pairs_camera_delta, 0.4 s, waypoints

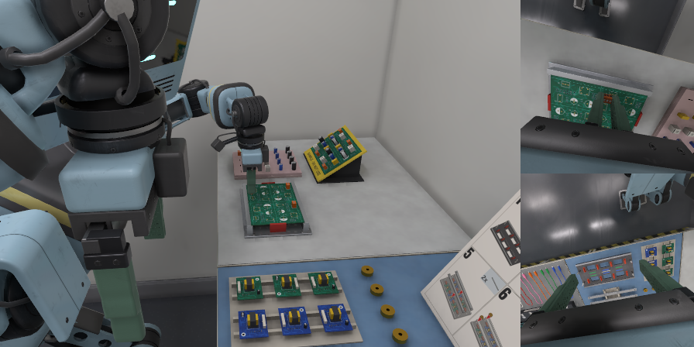R -100 81 325, 0 89 46, -10 -46 88, 110. L -24 35 1008, 0 88 47, -10 -47 88, 14. Base. Camera 570, 1 -88 -47

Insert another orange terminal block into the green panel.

R: position x=+0 y=+0 z=+0 rotation rx=+0.1 ry=+0.0 rz=+0.0 | L: position x=+12 y=+45 z=-63 rotation rx=-0.3 ry=+0.0 rz=+0.0 grip=-6 | base forward=+0 left=+0 turn_left=+0.0
